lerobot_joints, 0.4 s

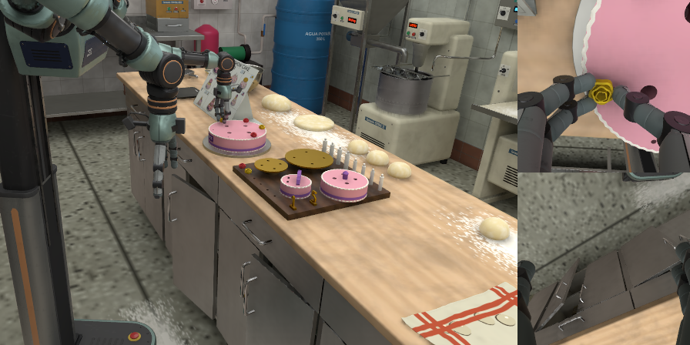R joints -28 119 130 -88 51 137, 359 -359 267, 0 0 -100, 0 100 0, 126, tips 0 -75 146, 12 74 147, -12 74 147. L joints 12 47 64 45 -84 99, 433 601 85, -1 2 -100, 47 -88 -2, 14, tips 0 16 145, 12 -15 146, -12 -14 146. Torso joints 928. Base. Camera 534 -1328 727, 3 91 -41, 100 -1 6
{"right_j1.pos": -27.7, "right_j2.pos": 118.7, "right_j3.pos": 130.5, "right_j4.pos": -88.4, "right_j5.pos": 51.0, "right_j6.pos": 137.1, "right_grip.pos": 100, "right_thumb_x.pos": 0.0, "right_thumb_y.pos": -74.9, "right_thumb_z.pos": 145.6, "right_index_x.pos": 11.5, "right_index_y.pos": 73.6, "right_index_z.pos": 146.7, "right_middle_x.pos": -11.5, "right_middle_y.pos": 73.6, "right_middle_z.pos": 146.7, "left_j1.pos": 12.3, "left_j2.pos": 47.5, "left_j3.pos": 64.0, "left_j4.pos": 44.9, "left_j5.pos": -84.3, "left_j6.pos": 99.1, "left_grip.pos": 11, "left_thumb_x.pos": 0.0, "left_thumb_y.pos": 16.3, "left_thumb_z.pos": 145.1, "left_index_x.pos": 11.5, "left_index_y.pos": -15.5, "left_index_z.pos": 146.2, "left_middle_x.pos": -11.5, "left_middle_y.pos": -13.9, "left_middle_z.pos": 146.4, "t1.pos": 927.9, "forward.pos": 0.0, "left.pos": 0.0, "turn_left.pos": 0.0}

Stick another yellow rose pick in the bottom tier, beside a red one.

{"right_j1.pos": -28.0, "right_j2.pos": 119.6, "right_j3.pos": 130.4, "right_j4.pos": -87.8, "right_j5.pos": 50.2, "right_j6.pos": 137.2, "right_grip.pos": 100, "right_thumb_x.pos": 0.0, "right_thumb_y.pos": -74.9, "right_thumb_z.pos": 145.6, "right_index_x.pos": 11.5, "right_index_y.pos": 73.6, "right_index_z.pos": 146.8, "right_middle_x.pos": -11.5, "right_middle_y.pos": 73.6, "right_middle_z.pos": 146.8, "left_j1.pos": 13.1, "left_j2.pos": 46.5, "left_j3.pos": 62.3, "left_j4.pos": 43.9, "left_j5.pos": -83.7, "left_j6.pos": 98.3, "left_grip.pos": 0, "left_thumb_x.pos": 0.0, "left_thumb_y.pos": -2.1, "left_thumb_z.pos": 136.9, "left_index_x.pos": 11.5, "left_index_y.pos": 0.4, "left_index_z.pos": 139.7, "left_middle_x.pos": -11.5, "left_middle_y.pos": 1.5, "left_middle_z.pos": 139.9, "t1.pos": 927.7, "forward.pos": 0.0, "left.pos": 0.1, "turn_left.pos": 0.0}
